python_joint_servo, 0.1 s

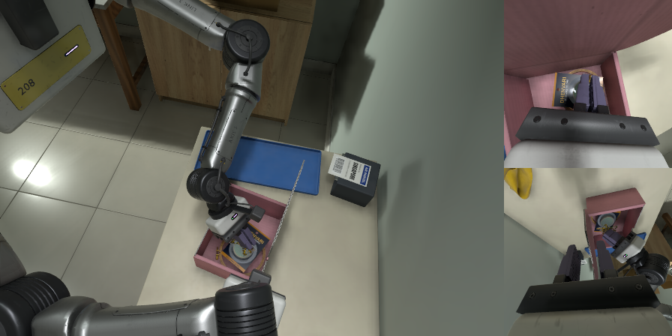R joints 63 26 -46 70 74 -99 -61, 645 -193 259, -2 34 -94, -100 -7 0, 30. L joints 75 9 -109 88 26 -60 -90, 577 -65 121, 68 -20 -71, -28 -96 0, 3. Torso joints 417. Base. Camera 650 -309 856, -17 50 -85, 90 42 7
right.servo_j([1.107, 0.460, -0.811, 1.215, 1.288, -1.721, -1.068])
right.gripper.move(0.030)
left.servo_j([1.312, 0.161, -1.904, 1.538, 0.453, -1.044, -1.564])
left.gripper.move(0.003)
torso.move(0.417)
base.move(0.000, 0.000, 0.000)

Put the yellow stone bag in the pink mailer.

right.servo_j([1.108, 0.460, -0.811, 1.214, 1.288, -1.721, -1.069])
left.servo_j([1.277, 0.152, -1.916, 1.501, 0.415, -1.019, -1.553])
left.gripper.move(0.005)
